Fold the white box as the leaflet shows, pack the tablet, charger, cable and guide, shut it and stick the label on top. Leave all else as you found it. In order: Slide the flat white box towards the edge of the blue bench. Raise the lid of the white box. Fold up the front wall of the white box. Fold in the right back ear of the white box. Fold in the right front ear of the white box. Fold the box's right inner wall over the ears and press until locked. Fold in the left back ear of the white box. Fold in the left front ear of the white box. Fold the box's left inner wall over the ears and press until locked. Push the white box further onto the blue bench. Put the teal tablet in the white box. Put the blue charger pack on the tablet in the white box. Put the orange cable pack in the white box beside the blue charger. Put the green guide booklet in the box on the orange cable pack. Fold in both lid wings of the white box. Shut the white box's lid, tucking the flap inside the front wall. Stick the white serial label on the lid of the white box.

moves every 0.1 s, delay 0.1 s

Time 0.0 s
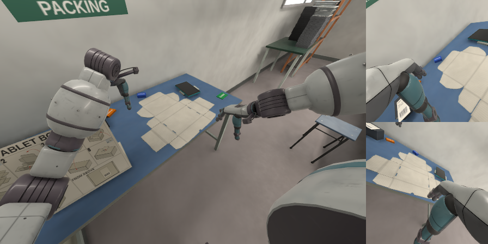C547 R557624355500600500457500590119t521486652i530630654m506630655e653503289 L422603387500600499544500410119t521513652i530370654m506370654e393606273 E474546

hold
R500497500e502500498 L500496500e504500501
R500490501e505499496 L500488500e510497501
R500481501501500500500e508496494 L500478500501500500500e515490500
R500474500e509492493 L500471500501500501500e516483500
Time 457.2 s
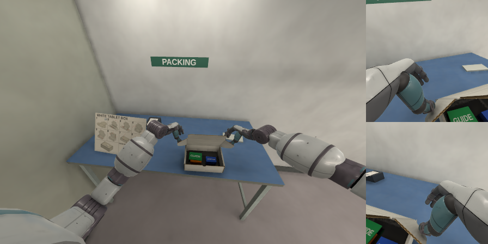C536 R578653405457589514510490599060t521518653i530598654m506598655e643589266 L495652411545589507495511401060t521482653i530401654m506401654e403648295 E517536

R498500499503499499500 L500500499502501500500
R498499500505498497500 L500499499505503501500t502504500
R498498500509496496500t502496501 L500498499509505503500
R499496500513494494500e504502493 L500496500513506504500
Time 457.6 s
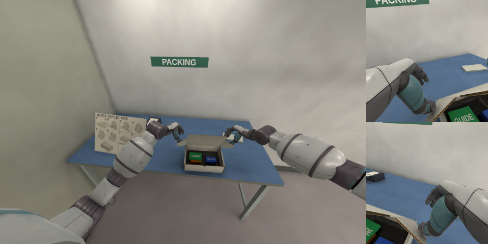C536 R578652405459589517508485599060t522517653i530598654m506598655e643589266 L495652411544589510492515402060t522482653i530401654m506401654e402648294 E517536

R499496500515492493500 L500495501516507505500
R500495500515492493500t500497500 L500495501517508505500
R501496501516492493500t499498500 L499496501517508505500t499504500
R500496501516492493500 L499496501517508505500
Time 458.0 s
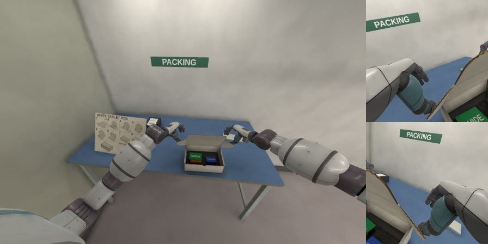C536 R578650406465588532494464593062t523516654i530598654m506598655e644590262 L495650412540588526479536409062t523483653i530401654m506401654e397647292 E517536

R499496500516492493500t499499500 L499495500517509505500t499502500
R500496501516492492500t499499499 L498496500517509505500t499501500
R501497501516491492500t498500499 L498496501517508505500
R501497501516491493500 L499497502516508505500t499500500
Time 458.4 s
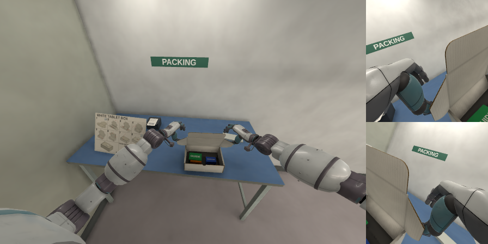C536 R578648407471583548478445581062t522516653i530598654m506598655e645593259 L494647413537583542465555424063t522485653i530401654m506401654e390645289 E517536

R501496501515493494500t499500500 L499496502516507504500t499499500
R501498501514494494500 L498497501515506504500
R501497501513498496500t500501500 L499498500513501502500t500499500
R502496502511503500500 L497497502511496499500t500499500
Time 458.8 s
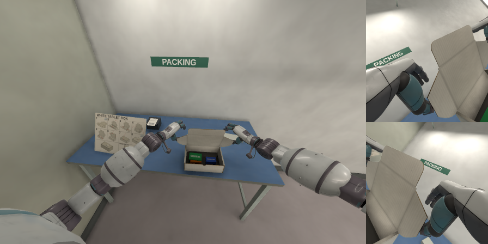C536 R579646408473573562464432564062t521516653i530598654m506598655e645594257 L494645414536574557454568442062t520484653i530401654m506401654e384642288 E517536

R502500500508507502500 L498500500508493497500
R503499501506509503500t501501500 L498499501505491496500t501499500
R503500501505510504500t502501500 L497500501504490495500e538529474
R503499501505511505500 L497500501504490495500t502499500
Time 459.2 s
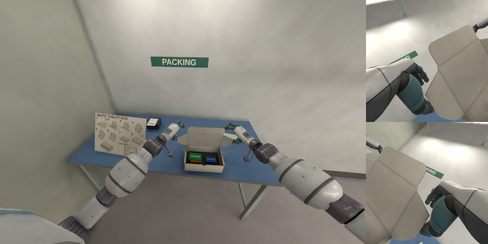C536 R579645409477566572471425559061t520517653i530598654m506598655e638614250 L492644415533565568463575446062t520483653i530401654m506401654e394653278 E517536

R503501501505511505500t502501501 L498501501504490495500
R504501500505509504500 L498500501503491496500t503499501
R502502500503506502500t503501501 L500502500502494497500
Rt503501500 L501501501
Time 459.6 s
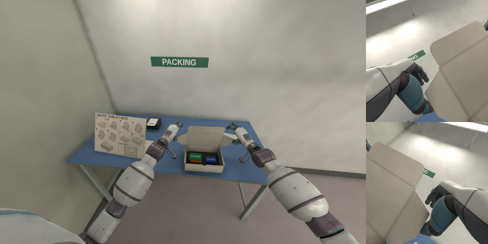C536 R581644409483560578483420557060t521518654i530598654m506598655e624635242 L491643416529560575474580446061t520483653i530401654m506401654e409662269 E517536

R499501501500502501500 Lt504499500
R499501501
hold
Lt505500500
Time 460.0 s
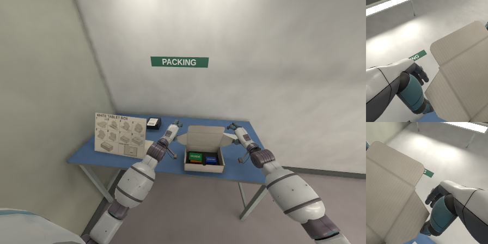C536 R582644409485559579484420557059t521519653i530598654m506598655e620639241 L491643416528559575475580446060t520482653i530401654m506401654e412663267 E517536

Rt502499500 L502502500500498499500
R499502501500501501500 L501502500
R499502502500503500500 L501502500500497500500
R498502503500504500500t503499500 L501502501500495500500
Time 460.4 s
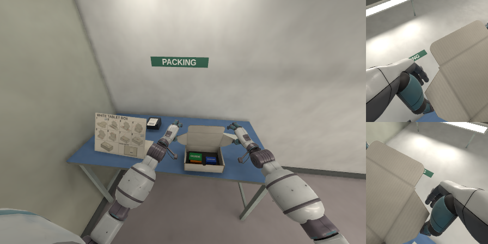C536 R582644409485559579485420557060t521518653i530598654m506598655e620640241 L490644416528559576476580446060t521482653i530401654m506401654e414664266 E517536

R497502502500505500500t502499500 L501503500500494499500
R497502500500506501500 L502503498500494499500t504501500
R496504497500506501500t503500500 L503503495500494499500
R494503495500505501500 L504503493500494499500
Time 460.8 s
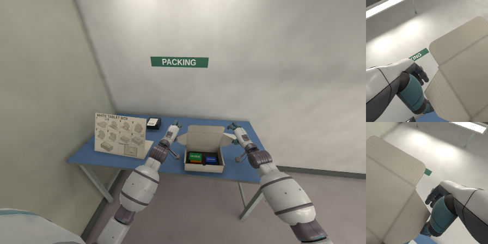C536 R582645410491559580488420558060t520517653i530598654m506598655e611647240 L490644415522559577479580444060t521482653i530401654m506401654e421667263 E517536

R492504493500505501500 L506504492499494499500
R491504493500506502500t505500500 L507504492499495499500
R489504493499506502500 L508504492498495499500
R488504494498505501500t506500500 L508504493498495499500
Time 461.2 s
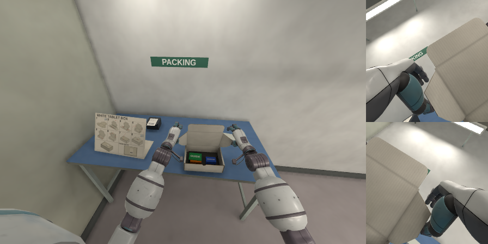C536 R580645406495560580493420559060t520517653i530598654m506598655e599654237 L491645411518560578483580442061t522482653i530401654m506401654e431669257 E517536

R489504496497504501500t506501501 L509503494498495499500
R491504497498504501500 L508503496498496499500e521502492
R492503499499503501500 L506503497498497499500e511500496
Lt501501500
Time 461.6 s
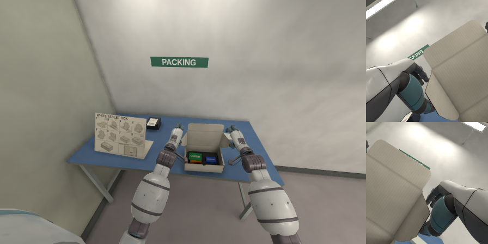C536 R576647403499563578496422563060t523518653i530598654m506598655e589660235 L494646409514563577486578439061t523482653i530401654m506401654e440671252 E517536

hold
R498502501 L501502501
Rt502501500 Lt500501500
R497501501499501501500 L501500501499499500500t500501500
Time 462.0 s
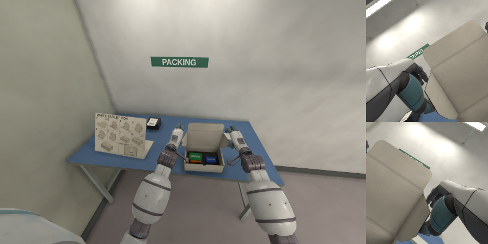C536 R576647403499563578496422563060t523518654i530598654m506598655e587661235 L495646408514563576487578438061t523482653i530401654m506401654e441671252 E517536

R496500502496502502500t501501500 L503500501496498499500t500501500e502500505
R494499503493503503500 L505499502493497499500t500501500e502499512
R492499504489505504500t500501500 L507498503488495498500e504497519
R490498504486507506500e475501520 L510497503485494497500t500501500e505495526
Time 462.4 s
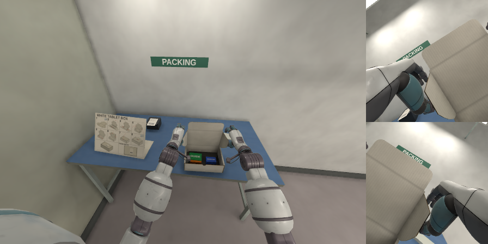C536 R575647403499568573500427568060t523518653i530598654m506598655e584661236 L496646408512569572490573432061t522483653i530401654m506401654e442670254 E517536

R489496504485509507500e485497523 L511496503485492495500e505494530
R490497503485510507500e493495523 L510498502485491495500e505494529
R491497503488510507500e495494522 L508498502487491495500t501500501e507493527
R493496503491508506500t501500500e498493518 L506497502490492496500t501499501e505494523
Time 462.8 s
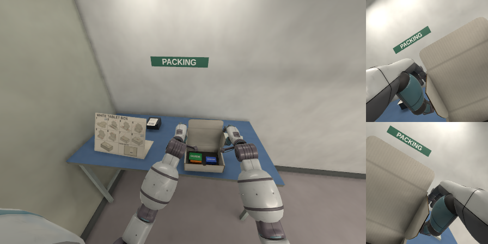C536 R571647404500582558516443581060t522518653i530598654m506598655e578661244 L500646409509582557503557418062t521484653i530401654m506401654e444668265 E517536

R495499501494505504500t500500499e503494512 L504499500494495498500e500495516
R497499500497503502500t500500499e505496506 L502499500497497499500e497497510
R499499500498501501500t500499500
hold
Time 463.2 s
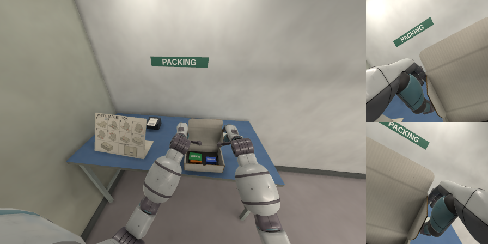C536 R570646405500585552524450583059t521519653i530598654m506598655e579658249 L501646409508586551511550414062t521483654i530401654m506401654e444666273 E517536

Lt501498499
hold
R499500500500499501500 L500499500499501499500
R499500501498498502500e512495503 L500499501497503498500e489497508
R500499502496495504500 L500499503495505496500t502500500e477493517
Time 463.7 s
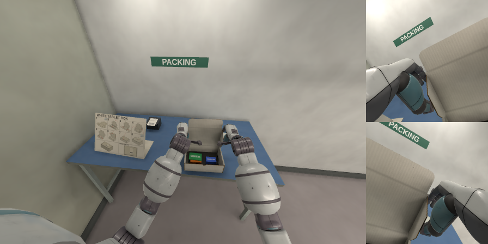C536 R570646405499586551523450584060t521517653i530598654m506598655e580658250 L501645409509586550510550414060t521482653i530401654m506401654e444666273 E517536

R501499504493492507500 L500499505492508494500e471490523
R500500505491490510500 L500500506490510492500e474489524
R500499506490488511500 L500500507489512491500e479489522
R500498506489487511500t502501500 L501498507488512490500e483488522
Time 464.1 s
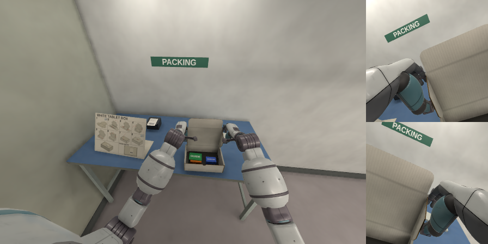C536 R569646406486589543518460590061t521517653i530598654m506598655e589652254 L502645411521589540504540408061t521482653i530401654m506401654e433662282 E517536

R501498506489487511500 L501498507488512490500e485487522
R500500506490488511500 L501499507488513490500
R499500506490488511500 L501500506488513491500
R498498506490487510500t503501501 L502498506489513491500
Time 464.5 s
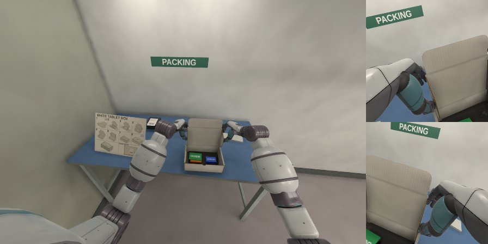C536 R568646408465591524505476597061t520517653i530598654m506598655e598643263 L503646413538591518490523403061t521483653i530401654m506401654e426657291 E517536

R497498505490486508500 L504499505489514493500
R495501503490485507500t504502500 L505501503489515495500t503499501
R494501502490485506500t504502500 L506500502490515495500
R494501502490485505500 L507501501490515496500
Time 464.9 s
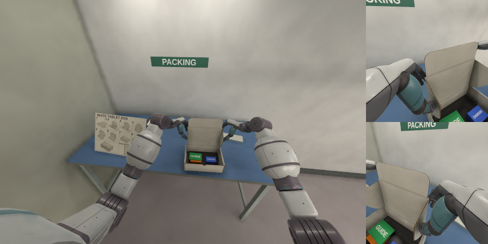C536 R566646409451587502487490599061t520517654i530598654m506598655e601634274 L505645414548588494472509405061t521483653i530401654m506401654e423651301 E517536

R493501502491485504500 L507502501490515497500
R494501502492486503500 L506501501491513497500
R495501502493490503500 L505501500493510497500
R497499501496494502500 L503500500496506498500
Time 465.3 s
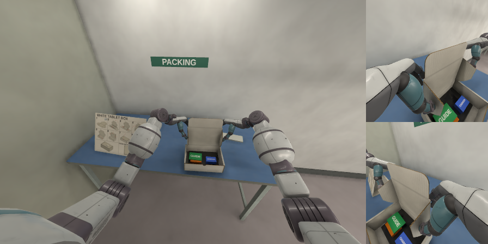C536 R564647409448583480465501594060t521517654i530598654m506598655e598624286 L508646413548583472451498413061t521483654i530401654m506401654e424644311 E517536

hold
L501499499t503498499
L501500499500500500500
Rt503502499
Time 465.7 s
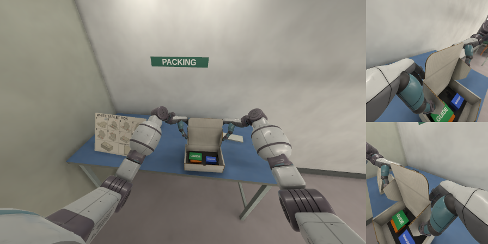C536 R563646409447581474460503591061t521517654i530598654m506598655e597621289 L509646413548581466446496416061t521483654i530401654m506401654e426642313 E517536

R500501500499500500500 L500500500
hold
hold
R499499500500501500500 L501499499499500500500t501500500i500503500m500503500
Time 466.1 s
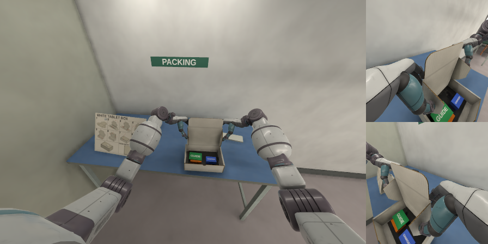C536 R563647409447581473459504591060t522518653i530598654m506598655e597621289 L509646413548581466446496416061t521482653i530401654m506401654e426642313 E517536

R499499500500502501500 L503499499499501500500i500505500m500505500
R498499500499502502500 L505498498499502499500t500500501
R497500500499502503500 L506498497498502498500i500504500m500504500
R496500501499503504500t502503501 L507498497498501498500t502499500i500504500m500504500
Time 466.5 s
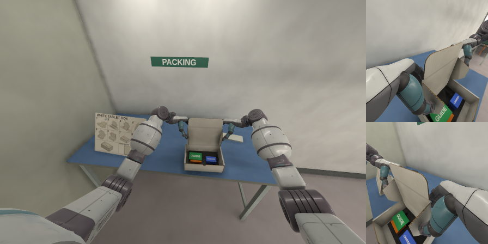C536 R562646409446580474461504592061t522517653i530598654m506598655e597621289 L510645412548580464445496417057t520483653i530405654m506406654e426642314 E517536

R496500500499503503500 L507498498498499498500i500505500m500504500
R497499500500503502500 L505498499498496497500t503499500m500504500
R498499500500502502500 L504498500498493497500i500504500m500504500
L503500500498492497500i500504500m500504500
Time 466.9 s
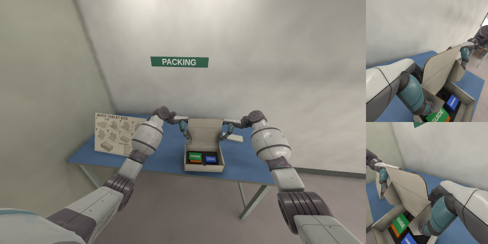C536 R561646409442577476464502593060t521518654i530598654m506598655e596623288 L512645412551577462445495416053t519484653i530410654m506410654e428643313 E517536

L503501501498491497500m500504500
Rt502501500 L502501501498491497500i500503500m500504500
L503501501499492497500i500503500m500504500
L503501501499493497500i500503500
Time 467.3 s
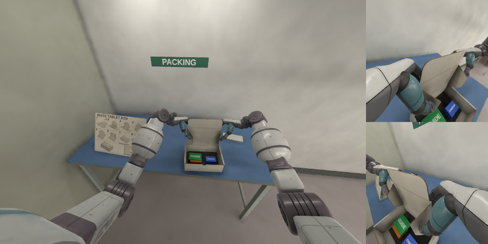C536 R561646409440577476465502594059t521518654i530598654m506598655e596624288 L514645412559574467456495411049t519484653i530415654m506416654e429646310 E517536

L502501501499495498500t502494500i499500500m500499500
L501500501500496498500t503484499i500505499m500502499
L501500501t504472496i500513497m500506498
Rt502500499 Lt504466492i500518494m500510497
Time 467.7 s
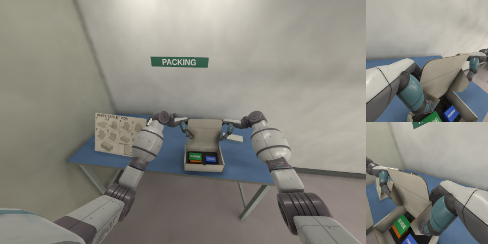C536 R561646409440577476465502594059t521519654i530598654m506598655e596624288 L515645413564571471462495407042t520480653i530417654m506417654e430648307 E517536

Lt503475493
Lt501486496i500513497m500509499
Rt502500500 Lt500497500i500508499m500505500
Li500507500m500504501
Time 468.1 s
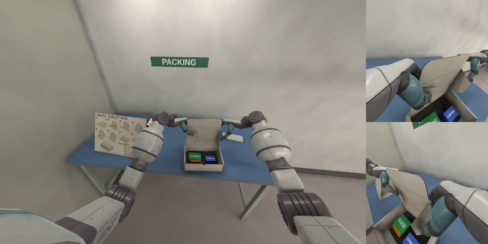C536 R561646409440577476465502594060t522518653i530598654m506598655e596624288 L515645413564571471463495407008t522457650i530429651m506428651e430649306 E517536

Lt500496500m500502501
Lt500497500i500505500m500502501
Lt500498500i500504500
Rt501502501 Lt499500500i500502500m500500501
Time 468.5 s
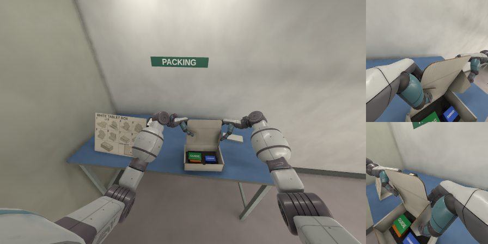C536 R561647409440577476465502594061t522517653i530598654m506598655e596624288 L515645413564571471463496407008t522460652i530431653m506433652e430649306 E517536

L500500499i500501500
L499500497t500499500i500500499
L496501495502500500500m500500499
Rt501503500 L494501493503500501500t500499500i500500499
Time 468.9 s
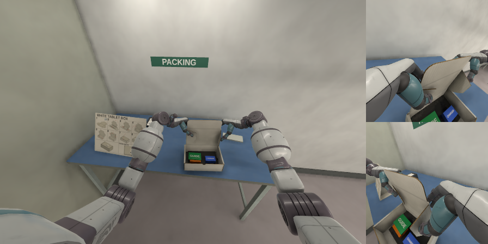C536 R561646409440577476465502594062t522516654i530598654m506598655e596624288 L514645412564571472463496407010t521462652i530430653m506432653e430649306 E517536

Rt501504500 L493500492504502502500t500500499i500501500m500499500
R499499500 L493501494503505502500i500501500m500498500
L495501497502507502500t500500499i500501500
Rt501503499 L497501499502508503500t500503500i500497499m500495500
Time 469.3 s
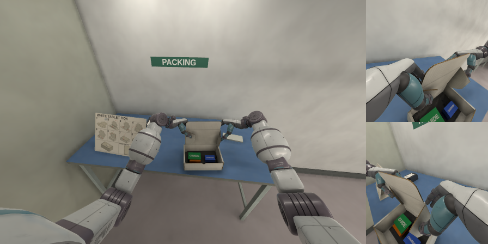C536 R561646409440577476465502594061t521517654i530598654m506598655e596624288 L512645410561574473459500409014t522464652i530427654m506431653e427650304 E517536

L497501499501509503500t499502500
L496500499501509503500t499505500i499493499m500491501
L496499500502510503500t499509501i499490500m500487502
L496500500502511503500t499513501i499486500m500485502
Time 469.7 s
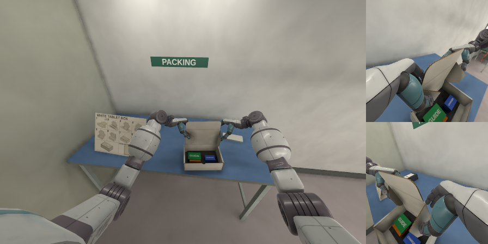C536 R561646409440577476465502594060t522518653i530598654m506598655e596624288 L510645409554577467448500414028t522470652i530418654m506423653e425647308 E517536

L496499501501511503500t499516500i499485499m500486500
L498499501501508502500t500516500i500489500m500489500
Rt502501500 L499499501501505501500t500507500i500497501
Lt501499500
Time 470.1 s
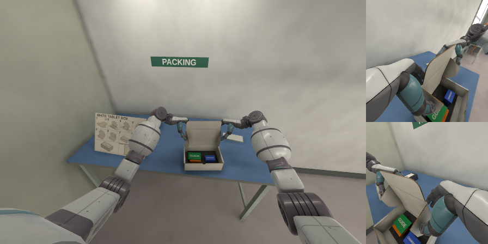C536 R561646409441577476465502594059t521519653i530598654m506598655e596624288 L509645409547580462437500422064t521488653i529402654m506406654e424642313 E517536

Lt501495500
Rt503500501 Lt501495500
hold
Rt503499501 Lt500497500
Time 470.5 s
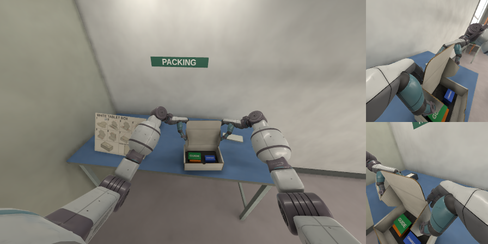C536 R561646409440577476465502594058t521520653i530598654m506598655e596624288 L509645409546580462436500423061t521485653i529404655m506404655e424642314 E517536

Lt500497500
Rt503498500 Lm500501500
L500500499500499499500t500499500i501504500m500503500
L499500498500496499500t500491499i500506499m500503499
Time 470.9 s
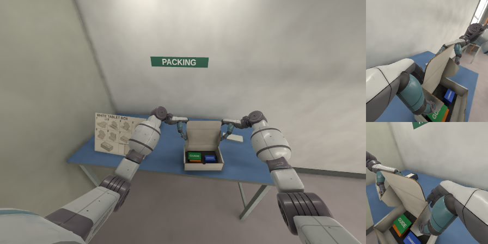C536 R561646409440577476465502594059t521519653i530598654m506598655e596624288 L509645409546580462436500423059t521484653i529404655m506405655e424642314 E517536

L500501497500492498500t501482498i500510498m500505498
L500501497499489497500t502472495i500515497m500507498
L501501497499488497500t502471493i500517496m500508498
L502500498499489497500t502475494i500519496m500510499e505513484
